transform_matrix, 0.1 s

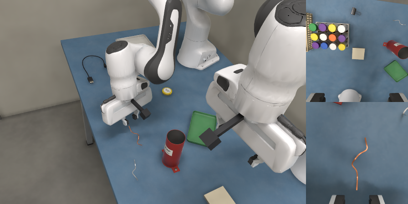R 547 -91 915, -6 25 -97, 98 22 0, 30. L 517 303 1231, 0 0 -100, 0 -100 0, 80. Camera 863 478 1658, -41 -58 -71, -86 51 8
right matrix: -0.210 0.976 -0.060 0.547 0.943 0.218 0.253 -0.091 0.260 -0.004 -0.966 0.915; gripper: 0.030
left matrix: 1.000 0.000 0.000 0.517 0.000 -1.000 0.000 0.303 0.000 0.000 -1.000 1.231; gripper: 0.080

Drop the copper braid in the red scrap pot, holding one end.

right matrix: -0.212 0.975 -0.061 0.547 0.942 0.221 0.253 -0.090 0.260 -0.003 -0.966 0.915
